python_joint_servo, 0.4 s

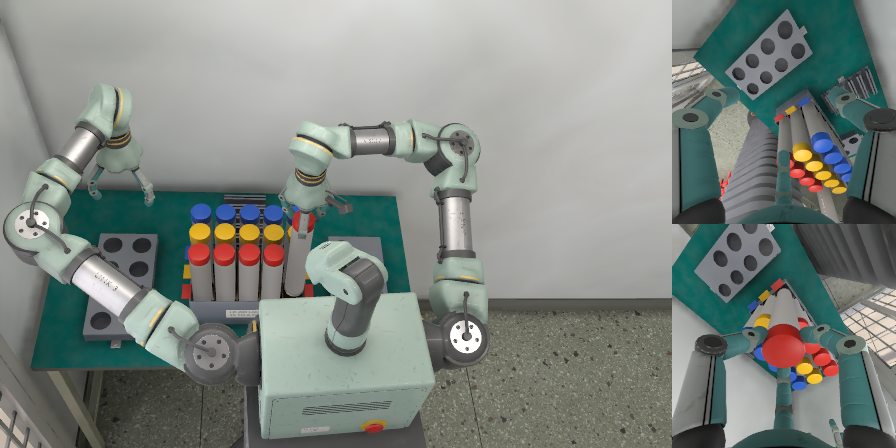R joints 110 10 -81 107 -108 118 130, 372 27 1166, 0 0 -100, -33 94 0, 41, tips 0 -29 146, 24 14 146, -25 14 146. L joints 110 57 -97 86 -124 125 -25, 509 403 1126, 0 0 -100, 98 -18 0, 110, tips 0 63 147, 54 -31 147, -54 -32 147. Torso joints 412. Base. Camera -426 190 2264, 57 -17 -80, -12 -99 12
right.servo_j([1.917, 0.178, -1.412, 1.861, -1.880, 2.061, 2.269])
right.gripper.move(0.041)
right.move_thumb(0.000, -0.029, 0.146)
right.move_index(0.024, 0.014, 0.146)
right.move_middle(-0.025, 0.014, 0.146)
left.servo_j([1.927, 0.997, -1.701, 1.503, -2.159, 2.181, -0.441])
left.gripper.move(0.110)
left.move_thumb(0.000, 0.063, 0.147)
left.move_index(0.054, -0.031, 0.147)
left.move_middle(-0.054, -0.032, 0.147)
torso.move(0.412)
base.move(0.000, 0.000, 0.000)

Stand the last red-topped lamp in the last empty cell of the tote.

right.servo_j([1.858, 0.181, -1.436, 1.907, -1.920, 2.021, 2.318])
right.gripper.move(0.027)
right.move_thumb(0.000, -0.009, 0.137)
right.move_index(0.000, 0.000, 0.132)
right.move_middle(-0.001, -0.001, 0.133)
left.gripper.move(0.111)
left.move_index(0.055, -0.032, 0.147)
left.move_middle(-0.055, -0.032, 0.147)
